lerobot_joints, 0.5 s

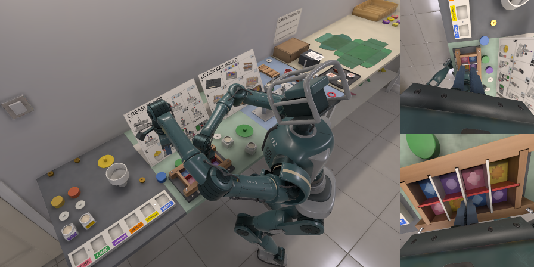R joints 104 -10 -103 74 -73 79 112, 407 134 56, 0 0 -100, -51 -86 0, 3. L joints 131 35 -107 68 -61 109 74, 500 250 309, -1 0 -100, 65 -76 0, 13. Torso joints 251. Base. Camera 126 756 1056, 28 -62 -73, -93 -37 -5
{"right_j1.pos": 104.0, "right_j2.pos": -10.3, "right_j3.pos": -103.0, "right_j4.pos": 74.4, "right_j5.pos": -72.6, "right_j6.pos": 79.4, "right_j7.pos": 111.8, "right_grip.pos": 3, "left_j1.pos": 130.5, "left_j2.pos": 34.7, "left_j3.pos": -107.4, "left_j4.pos": 68.2, "left_j5.pos": -61.3, "left_j6.pos": 108.5, "left_j7.pos": 73.7, "left_grip.pos": 12, "t1.pos": 251.1, "forward.pos": 0.0, "left.pos": 0.0, "turn_left.pos": 0.0}

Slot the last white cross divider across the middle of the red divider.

{"right_j1.pos": 103.3, "right_j2.pos": -10.5, "right_j3.pos": -103.7, "right_j4.pos": 74.4, "right_j5.pos": -73.1, "right_j6.pos": 78.7, "right_j7.pos": 112.0, "right_grip.pos": 0, "left_j1.pos": 130.5, "left_j2.pos": 34.7, "left_j3.pos": -107.4, "left_j4.pos": 68.2, "left_j5.pos": -61.3, "left_j6.pos": 108.5, "left_j7.pos": 73.6, "left_grip.pos": 12, "t1.pos": 251.0, "forward.pos": 0.0, "left.pos": 0.0, "turn_left.pos": 0.0}
